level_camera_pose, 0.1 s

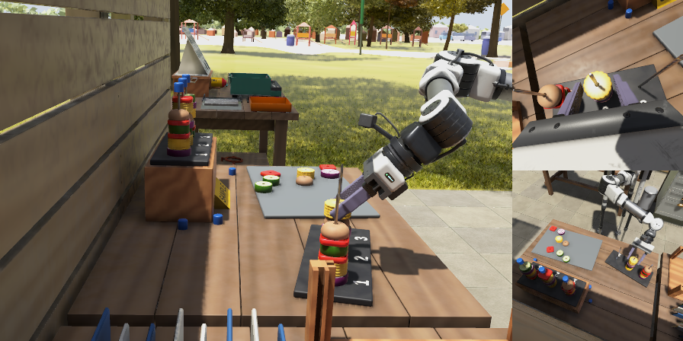R 155 298 882, -69 71 13, 18 -1 98, 56. Base. Camera 403, 1 26 97, 100 -3 0
R539575470431571513518499598056 B500500500

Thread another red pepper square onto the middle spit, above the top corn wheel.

R542574470
